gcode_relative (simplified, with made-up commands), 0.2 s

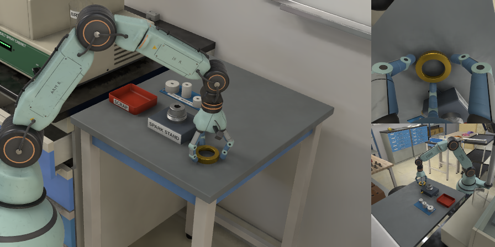R 370 -332 19, -1 0 -100, -40 92 1, 81, tips 0 -49 146, 42 24 146, -42 24 146. Base. Camera -867 -1190 1058, 67 51 -53, 64 -77 6

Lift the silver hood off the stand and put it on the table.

G91 G1 X0.0 Y0.0 Z1.0 A0.0 B0.0 C0.0 S82.7
M100 (thumb) 0.0 0.9 0.0
